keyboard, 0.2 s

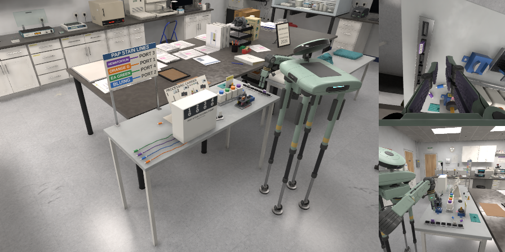R 644 1016 2206, -12 99 7, -57 -1 -82, 16. Base. Camera 2023, 0 55 83, 100 1 0

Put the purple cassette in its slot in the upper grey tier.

> d27 f14 w23 k3 e7 l3
